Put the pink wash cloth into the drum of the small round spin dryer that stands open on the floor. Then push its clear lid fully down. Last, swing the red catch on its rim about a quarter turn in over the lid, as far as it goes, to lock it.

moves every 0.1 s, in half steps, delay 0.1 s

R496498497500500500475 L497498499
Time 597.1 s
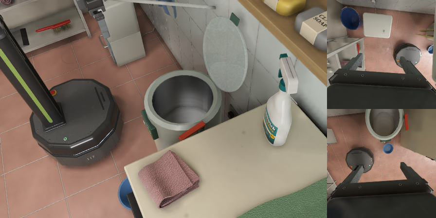C553 R426661458500600500539500408110e388572405 L349661699500600500539500408110e281607674

R502500492499502498500
R513502486499506498500
R525504475500512496500
R539506462498520492500
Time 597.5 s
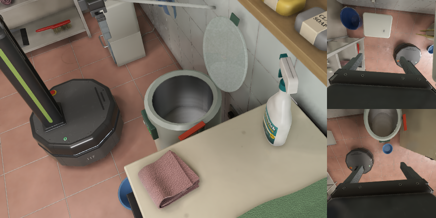C553 R430662455501600500535499406096e388573405 L349661700500600500539500408110e281607674

R552508450496526489500
R559510442498530488500
R559508433495532487500
R558506431495532487500
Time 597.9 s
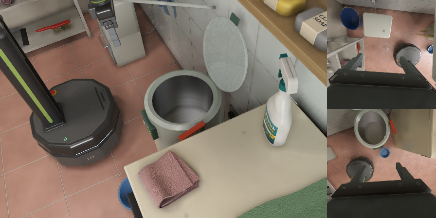C553 R442664443509599495513494401085e386577404 L349661700500600500539500408110e281607674

R555504430497532486500
R551502431497532486500
R545500429495534487500
R542498428495534487500
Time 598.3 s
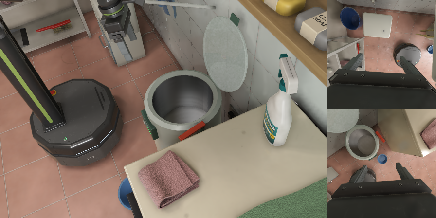C553 R454665428517598489487491401085e385582403 L349661699500600500539500408110e281607674

R540494425494532485500
R535492423495532487500
R530490422495532487500
R526488419495532487500
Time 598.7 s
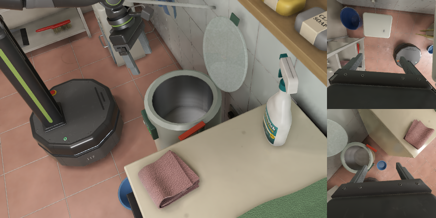C553 R463664411523595481462491408085e385584403 L349661699500600500539500408110e281607674

R521486419495532487500
R519484419497532486500
R515480416496532484500
R511478414495534487500
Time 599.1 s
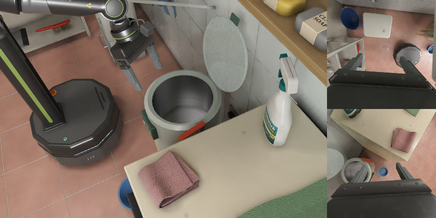C553 R468661393527592472440493420085e385583403 L349661699500600500539500408110e281607674

R506476412495534487500
R501476412495532487500
R499474416495530487500
R497476429496526489500 L497500499
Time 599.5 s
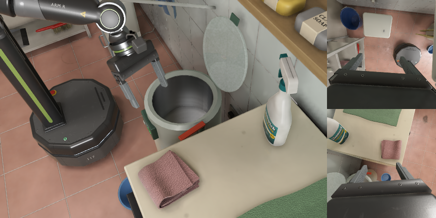C553 R469656374527589462422498438085e385584403 L349661699500600500539500408110e281607674

R494480444496520493500
R495486462497514495500
R495492480498508497500
hold
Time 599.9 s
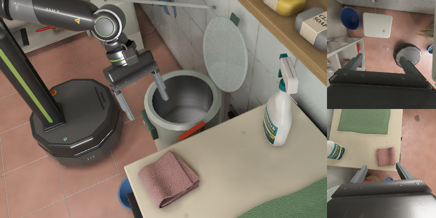C553 R469653365526587458415500447085e386585403 L349661699500600500539500408110e281607674

R497496499
hold
hold
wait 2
R494496501
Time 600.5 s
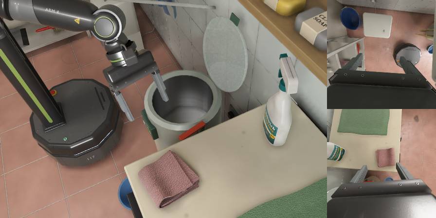C553 R469653364526587458415500447085e386585403 L349661699500600500539500408110e281607674

hold
hold
hold
hold
R496502500 L497502499
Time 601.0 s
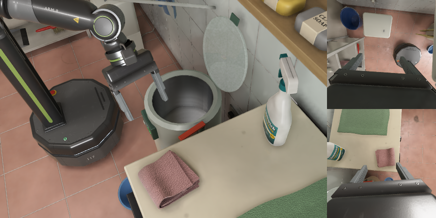C553 R469653365526587458415500447085e385584403 L349661699500600500539500408110e281607674

R496512500e500516500 L497512499e503516501
R498524501e500528500 L497526499e503530501
R498534501e501540502 L498538501e503542501
R498544501e500550500 L498546501e503550498
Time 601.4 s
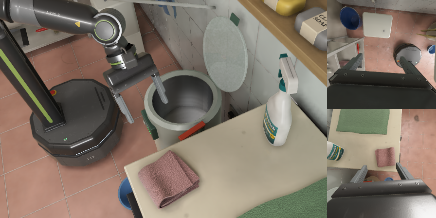C553 R469657365526587458415500447085e385589403 L349665699500600500539500408110e281613674

R496554500e499562498 L498554501e503558496
R497548499e500554500 L497548499e503552498
R497538499e500544500 L497540499e502544499
R496534500e500538500 L496536500e503538501
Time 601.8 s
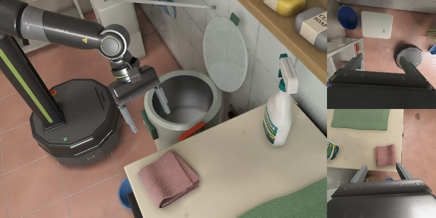C553 R469668365526587458415500447085e385601403 L349676699500600500539500408110e281623673

R497536502e500540500 L497538502e502540499
R498534501e501540502 L498536501e503540501
R498538501e501542502 L497538499e503544501
R497540499e500544500 L497540499e503546501
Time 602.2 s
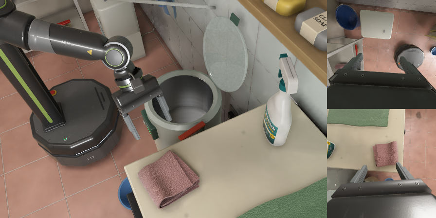C553 R469676365526587458415500447085e385609403 L349685699500600500539500408110e281632673

R497542499e500548500 L497544499e502548499
R497538499e500544500 L498540501e502544499
R497536502e500540500 L498538501e503542501
R497534502e500536500 L498534501e503540501
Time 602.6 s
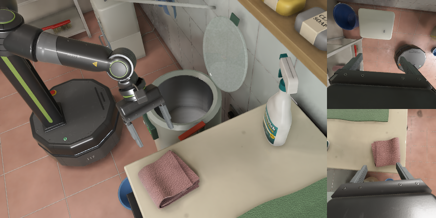C553 R469686365526587458415500447085e385618403 L349694699500600500539500408110e281641673

R497526499e503528501 L497528499e501532502
R497514499e502516499 L497516499
L497506499
hold
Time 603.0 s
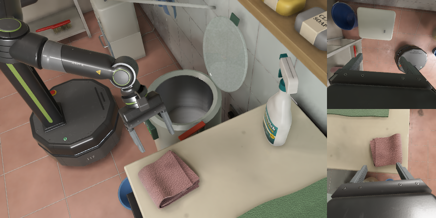C553 R469691365526587458415500447085e385622403 L349699699500600500539500408110e281645674

hold
hold
hold
R499504489
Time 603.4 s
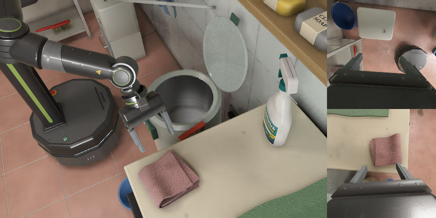C553 R468691365526587458415500447085e385622403 L349699699500600500539500408110e281645674

R499512478499498498500
R503520460496498497500
R504528445494498497500
R508538441495496496500
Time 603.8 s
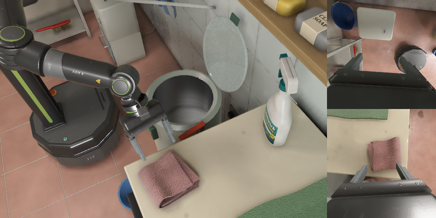C553 R469695356528585456416500446085e387632404 L349699699500600500539500408110e281646674

R509542442495496496500
R510542456
R508538473
R505530488
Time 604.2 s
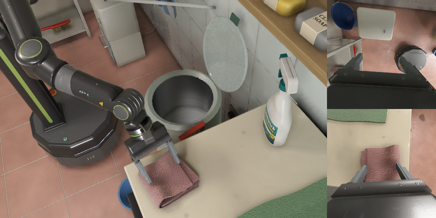C553 R472705347530584456417501445085e394645410 L349699699500600500539500408110e281646673

R502522495
R499516498
R497512499
hold
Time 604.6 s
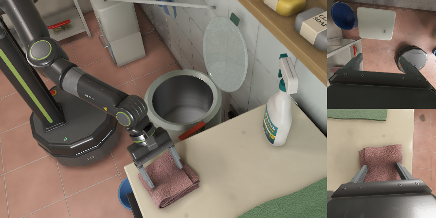C553 R472708346530584455417500445085e397648412 L349699699500600500539500408110e281645674

hold
L499498498
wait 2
R497508499500500500490
R497508499500500500490
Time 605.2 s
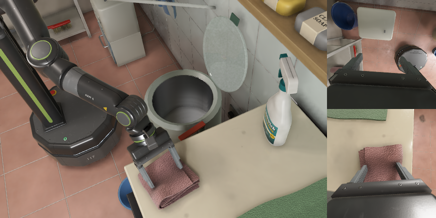C553 R472708346530583454417500445085e397648412 L349700700500600500539500408110e281646673

R497508499502500499490
hold
hold
R497508499503500501490
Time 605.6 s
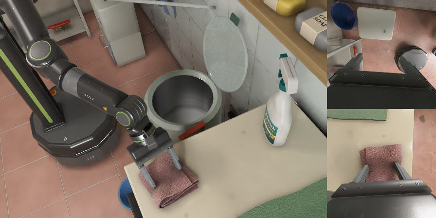C553 R472708346531583454417500444076e397648412 L349700700500600500539500408110e281646673

R497508499503500501490
R497508499500500500490
R498508501500500500490
R498508501503500501490
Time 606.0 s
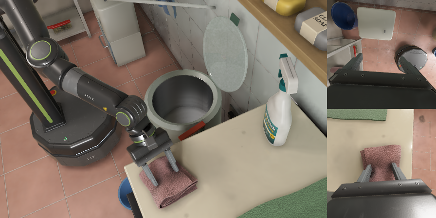C553 R472708346530583454417499444058e397648412 L349700700500600500539500408110e281646673

R498508501503500501490
R498508501502500499490
R498508501502500499490
R498508501502500499490
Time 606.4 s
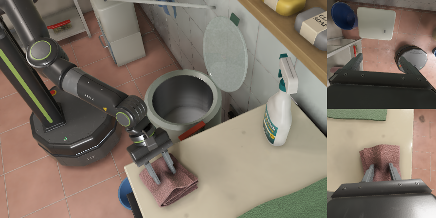C553 R472708346530583454417500444041e397648412 L349700700500600500539500408110e281646673

R498508501502500499490
R498508501503500501490
R499508503503500501490
R499508503502500499490
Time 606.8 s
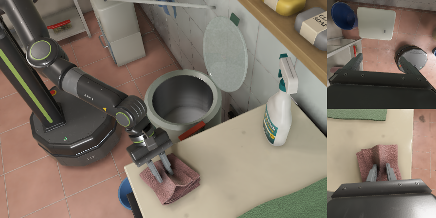C553 R472708346530584454417500444024e397648412 L349700700500600500539500408110e281646673

R498508501502500499490
R497508499502500499491
R498508501502500499492
hold
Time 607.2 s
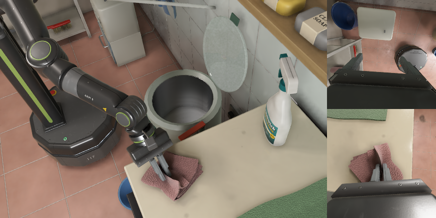C553 R472708346531583454417500444009e397648412 L349700700500600500539500408110e281646673

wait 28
R498504501
R498498501
R498486501501500502500
R499470503
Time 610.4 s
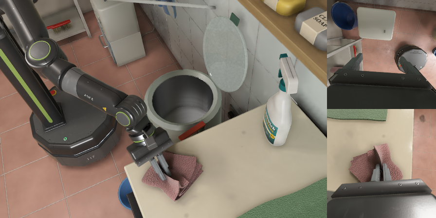C553 R472707346530584455417500444008e396647411 L349699699500600500539500408110e281646674

R503448505502498499500
R507428512502496499500
R511414519501494502500
R514406524501492502500
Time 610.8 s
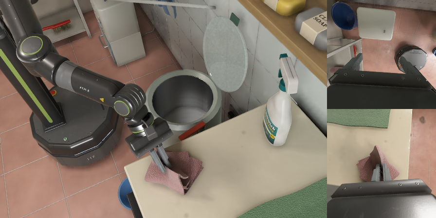C553 R474693348531584456418500442007e394638408 L349699699500600500539500408110e281645674

R517404530501490502500
R517410534504488503500
R515422544504488503500
R514442558501488502500
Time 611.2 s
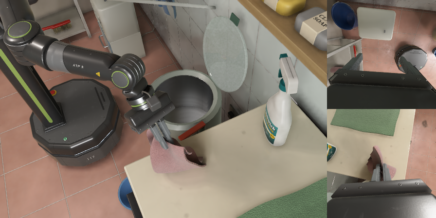C553 R479674356533586460423499436007e393625406 L349699699500600500539500408110e281645674

R513466573502486503500
R513486589504484503500
R514500600504484503500
R512506603502484503500
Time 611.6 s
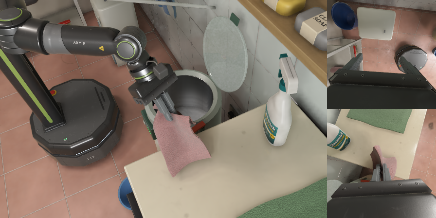C553 R482670375535587465431498428007e391616406 L349699699500600500539500408110e281645674

R512506603504484503500
R512506603505484504500
R512508603505482504500
R509510603504482503500
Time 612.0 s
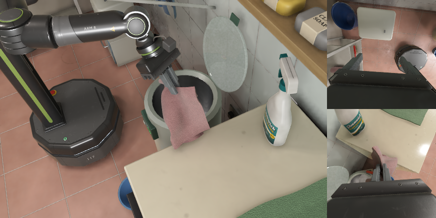C553 R486672398536589471441498419007e393621406 L349699699500600500539500408110e281645674

R502512602502484503500
R498516604502484503500
R496518603504484503500
R490520602505484504500
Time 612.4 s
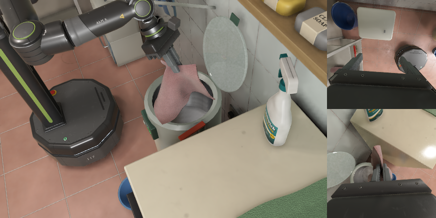C553 R486675421537590477451498413007e397633409 L349699699500600500539500408110e281645674

R488522601505486504500
R489522603504486503500
R489522603502484503500
R489522600502484503500
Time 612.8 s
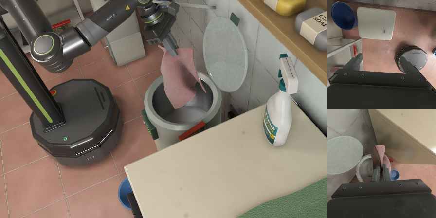C553 R484680443537591483461499408007e403649416 L349699699500600500539500408110e281645674

R489520595504486503500
R490516584504488503500
R491514567502490503500
R494510547501492502500
